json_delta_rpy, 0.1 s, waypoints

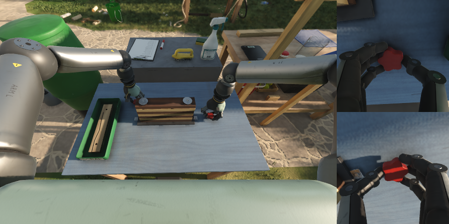R 524 -248 29, 0 1 -100, -15 -99 -1, 37, tips 0 -23 143, 23 19 145, 0 32 147, -23 19 144. L 626 208 30, 0 0 -100, 16 99 0, 37, tips 0 23 143, 23 -18 145, 0 -31 147, -23 -19 145. Base. Head 0 56. Camera 128 0 655, 56 0 -83, 0 -100 0

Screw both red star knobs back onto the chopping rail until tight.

{"right": {"position": {"x": 0.2, "y": -0.5, "z": 18.0}, "grip": 0.18, "thumb": {"thumb_x": 0.0, "thumb_y": 26.3, "thumb_z": -11.2}, "index": {"index_x": 0.0, "index_y": -10.9, "index_z": -3.9}, "middle": {"middle_x": 0.0, "middle_y": -29.2, "middle_z": -9.0}, "ring": {"ring_x": 0.0, "ring_y": -9.6, "ring_z": -3.1}}, "left": {"position": {"x": 0.5, "y": 0.3, "z": 19.1}, "grip": 0.18, "thumb": {"thumb_x": 0.0, "thumb_y": -26.6, "thumb_z": -11.4}, "index": {"index_x": 0.0, "index_y": 8.5, "index_z": -2.6}, "middle": {"middle_x": 0.0, "middle_y": 27.9, "middle_z": -8.2}, "ring": {"ring_x": 0.0, "ring_y": 11.5, "ring_z": -3.6}}, "base": {"forward": 0.9, "left": -0.4, "turn_left": 0.0}, "head": {"pan": 0.0, "tilt": -0.5}}
